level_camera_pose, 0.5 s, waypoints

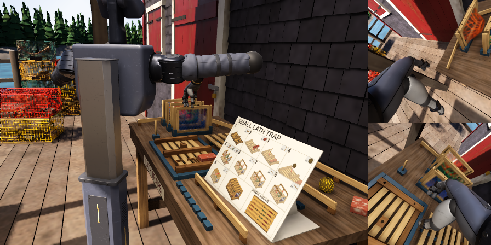R 33 310 1460, 3 99 -10, -41 11 91, 63, tips 15 8 124, 24 86 125, 6 86 125, -10 40 66, -21 39 60. L -368 213 1661, 0 100 0, -24 0 -97, 96, tips 15 12 123, 23 -106 124, 6 -106 125, -10 -40 67, -22 -39 59. Base. Camera 545, 0 27 96, 100 -2 0
R508578615503599490459511591063t500500500i500500500m500500500r500500500l500500500 L408553665500600500476500403096t500500500i500500500m500500500r500500500l500500500 B500500500

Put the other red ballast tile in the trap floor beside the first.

R508577615503599490459511591063 Li499500500 B370513378
